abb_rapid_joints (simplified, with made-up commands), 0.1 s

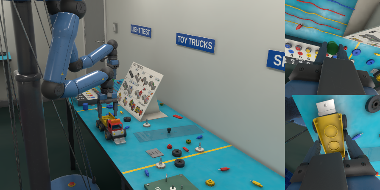R joints -24 -28 126 0 -98 -65, 248 -141 86, 0 0 -100, 100 -2 0, 75. L joints 20 10 103 0 -113 -14, 461 355 157, 0 0 -100, 10 -100 0, 32. Torso joints 736. Base. Camera -220 -1523 668, 42 85 -31, 90 -44 1
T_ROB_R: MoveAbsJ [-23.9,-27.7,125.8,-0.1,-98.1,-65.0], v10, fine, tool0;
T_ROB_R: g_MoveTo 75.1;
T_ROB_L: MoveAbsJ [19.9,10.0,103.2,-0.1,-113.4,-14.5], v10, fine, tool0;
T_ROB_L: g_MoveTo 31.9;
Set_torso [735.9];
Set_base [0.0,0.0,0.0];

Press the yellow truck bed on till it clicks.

T_ROB_R: MoveAbsJ [-24.2,-27.8,125.8,-0.1,-98.1,-64.7], v20, fine, tool0;
T_ROB_R: g_MoveTo 55.1;
T_ROB_L: g_MoveTo 0.0;
Set_base [0.0,-0.2,0.0];
